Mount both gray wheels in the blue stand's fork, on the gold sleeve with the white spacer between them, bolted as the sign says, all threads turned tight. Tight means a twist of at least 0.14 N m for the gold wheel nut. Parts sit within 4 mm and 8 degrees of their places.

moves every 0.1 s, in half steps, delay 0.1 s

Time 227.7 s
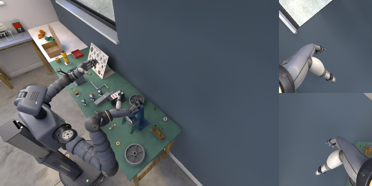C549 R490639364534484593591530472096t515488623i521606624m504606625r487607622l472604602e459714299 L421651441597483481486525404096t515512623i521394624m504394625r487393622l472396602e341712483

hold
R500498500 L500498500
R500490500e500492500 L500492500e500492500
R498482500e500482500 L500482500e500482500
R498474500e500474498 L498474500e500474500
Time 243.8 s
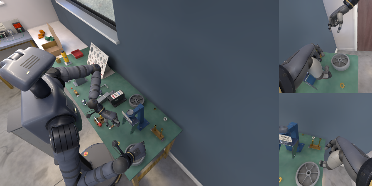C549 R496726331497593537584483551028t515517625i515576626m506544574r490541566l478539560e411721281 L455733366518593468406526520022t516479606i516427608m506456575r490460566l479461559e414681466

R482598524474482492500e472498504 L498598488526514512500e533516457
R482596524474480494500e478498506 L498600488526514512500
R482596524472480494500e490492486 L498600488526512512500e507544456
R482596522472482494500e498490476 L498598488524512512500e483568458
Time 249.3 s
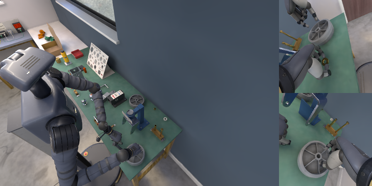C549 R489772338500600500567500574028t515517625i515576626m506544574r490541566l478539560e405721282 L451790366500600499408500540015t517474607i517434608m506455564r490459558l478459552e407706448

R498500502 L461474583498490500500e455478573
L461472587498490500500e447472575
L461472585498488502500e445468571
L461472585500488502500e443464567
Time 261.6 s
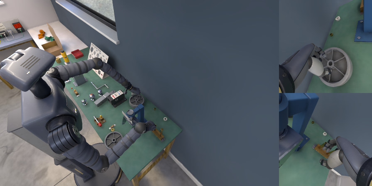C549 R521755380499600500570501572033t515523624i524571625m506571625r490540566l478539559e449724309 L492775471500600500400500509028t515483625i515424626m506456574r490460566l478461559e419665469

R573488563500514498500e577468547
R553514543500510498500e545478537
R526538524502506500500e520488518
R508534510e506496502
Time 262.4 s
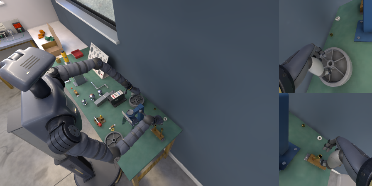C549 R533760390500600500576500566033t515523624i524571625m506571625r490540566l479539560e460718316 L492775471500600500400500509028t515483625i515424626m506456574r490460566l478461559e419665469

R500500500
R500514500
R500528500
R500532500
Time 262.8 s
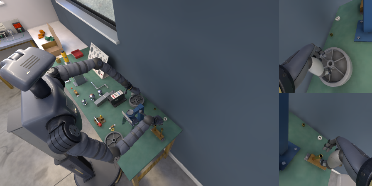C549 R533763390500600500576500566033t515523624i524571625m506571625r490540566l479539560e460718317 L492775471500600500400500509028t515483625i515424626m506456574r490460566l478461559e419665469

R502530500
R502528500
R500524500
R498514500
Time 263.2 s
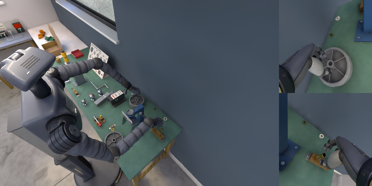C549 R533769390499600500575501566033t515523624i524571625m506571625r490540566l479539560e459719318 L492775471500600500400500509028t515483625i515424626m506456574r490460566l478461559e419665469

hold
hold
R500500498t500503500i500498500m500497500
Rt500505500i500496500m500496500
Rm500496500
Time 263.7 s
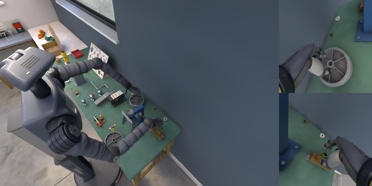C549 R533769390500600500575500566029t515525624i524569625m506569625r490540566l479539560e459719317 L492775471500600500400500509028t515483625i515424626m506456574r490460566l478461559e419665469

Rt500504500i500496500m500496500
Rt500504500i500496500m500496500
Ri500496500m500496500
Rt500503500i500496500m500496500
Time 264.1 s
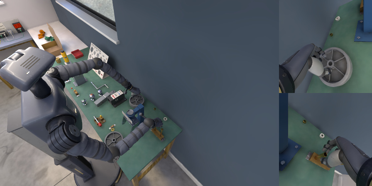C549 R533769390500600500575500566019t515530624i524564625m506564625r490540566l479539560e459719317 L492775471500600500400500509028t515483625i515424626m506456574r490460566l478461559e419665469

Rt500503500i500496500m500496500
Rt500504500i500496500m500496500
Rt500504500i500496500m500496500
Rt500502500i500496500m500496500
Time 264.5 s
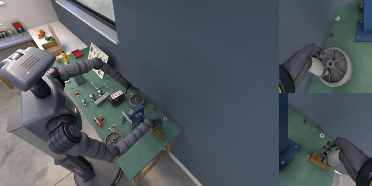C549 R533769390500600500575500566012t515533625i524560625m506559625r490540566l479539560e459719317 L492775471500600500400500509028t515483625i515424626m506456574r490460566l478461559e419665469

Ri500499500m500499500
Rt501511497i499496499m500497498r500500498l500500498
Rt502519493i498493497m500493496r500500497l500500497
R500498500t502522491i498491496m500491495r500500497
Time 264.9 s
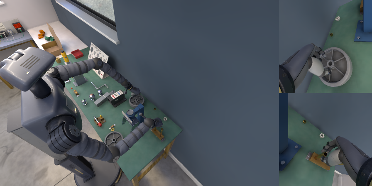C549 R533769390500600500575500566009t516535624i524559626m506558625r490540564l479539558e459719317 L492775471500600500400500509028t515483625i515424626m506456574r490460566l478461559e419665469

R500486500t502521492i498489496m500490496r500500497l501500497
R500472500t501519493i498488496r500500497
R500466500r500500497l501501498
R500464500r500500497l500500498
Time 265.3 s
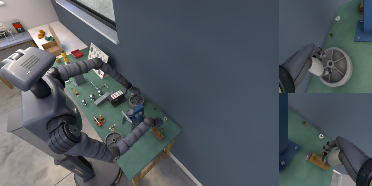C549 R533765390500600500576500566008t516536624i524559625m507558625r490540561l479539555e460719317 L492775471500600500400500509028t515483625i515424626m506456574r490460566l478461559e419665469

R500464500
R500466500m499490495r500501497l500500498
R498480500
hold
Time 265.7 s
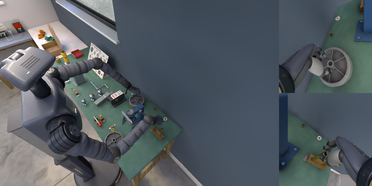C549 R533758390500600500576500566008t516536624i524559625m506558625r491541558l479540553e461718316 L492775471500600500400500509028t515483625i515424626m506456574r490460566l478461559e419665469

R500500500r499501499l500501499
hold
R498498498
R480496482502496498500r500501499l500501499
R461494463506490496500
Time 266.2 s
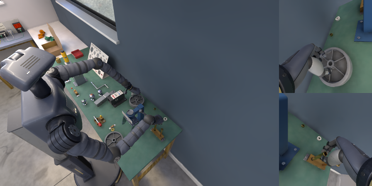C549 R533758389500600500575500566008t516536624i524559625m506558625r490542557l478541552e459719314 L492775472500600500400500509028t515483625i515424626m506456574r490460566l478461559e419665469

R443492445508484496500
R429490433510482496500
R421490431510480494500
R419490435510480494500
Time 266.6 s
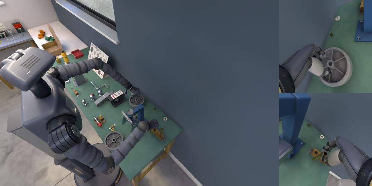C549 R520756377504600506567493574008t516536624i524559625m506558625r490542556l478542551e448721294 L492775471500600500400500509028t515483625i515424626m506456574r490460566l478461559e419665469

R413490443508480496500
R411490450508480496500
R407492458510480496500
R403492466510482496500
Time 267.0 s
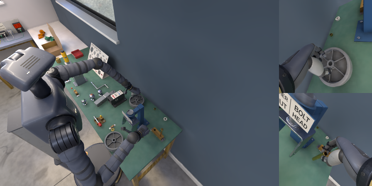C549 R500754365507599514554484583008t515536624i524559625m506558625r490542556l478542551e435717273 L492775471500600500400500509028t515483625i515424626m506456574r490460566l478461559e419665469

R402492474508482496500
R400492482508482496500
R398494490508484496500
R398494496506484496500e435472465
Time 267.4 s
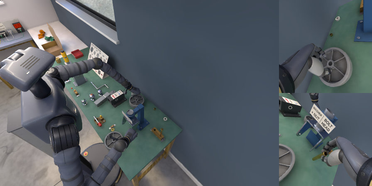C549 R478752360508597522542477588008t515536624i524559625m506558625r490542556l478542551e422709259 L492775471500600500400500509028t515483625i515424626m506456574r490460566l478461559e419665469

R398492498506484496500
R398494500508486496500
R402500500508486498500
R412506502506486498500
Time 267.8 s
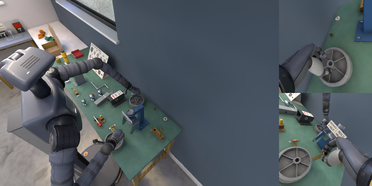C549 R455751360509596528531471591008t515536624i524559625m506558625r490542556l478542551e408702253 L492775471500600500400500509028t515483625i515424626m506456574r490460566l478461559e419665469

R442524501504490498500
R472540500
R492532498
hold
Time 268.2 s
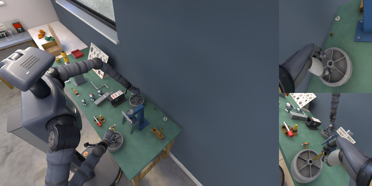C549 R444757360508595531525468592008t515536624i524559625m506558625r490542556l478542551e406700252 L492775471500600500400500509028t515483625i515424626m506456574r490460566l478461559e419665469

R500502500
hold
hold
R500504498502500500500
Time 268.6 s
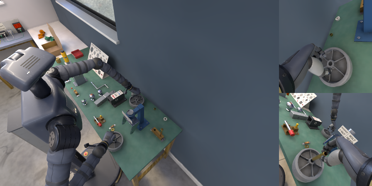C549 R444757360508595531525468591008t515536624i524559625m506558625r490542556l478542551e406700252 L492775471500600500400500509028t515483625i515424626m506456574r490460566l478461559e419665469

R498510496502500498500
R498510496
R498506498
R498504496
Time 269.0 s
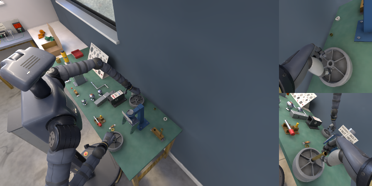C549 R444759360509594532525467591008t515536624i524559625m506558625r490542556l478542551e406699251 L492775471500600500400500509028t515483625i515424626m506456574r490460566l478461559e419665469

R498502492
R498500492
R498500494
R500498506492500502500
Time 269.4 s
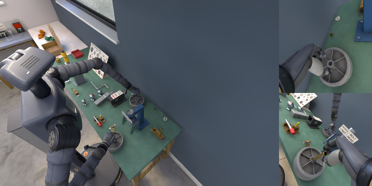C549 R444759358509594532525467591008t515536624i524559625m506558625r490542556l478542551e407698250 L492775471500600500400500509028t515483625i515424626m506456574r490460566l478461559e419665469

R504496518480498506500
R506494524476500506500
R506496524476500506500
R506498524476500506500
